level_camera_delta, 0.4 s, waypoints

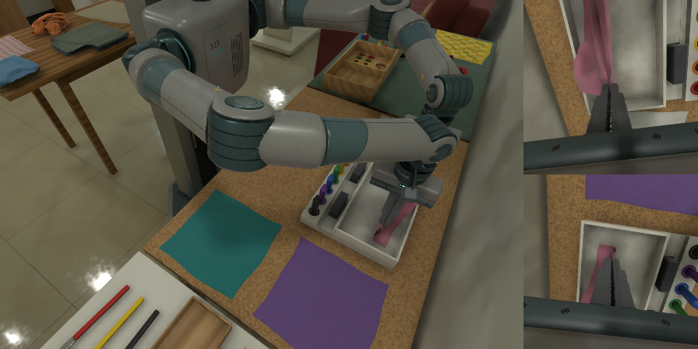R 307 613 387, 3 100 -2, -83 3 55, 2. L 416 618 544, 3 100 -2, -83 4 56, 3. Base. Camera 711, 0 76 66, 100 0 0

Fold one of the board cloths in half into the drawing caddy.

R473528518496500494498 L476526516496499494498 B500500500
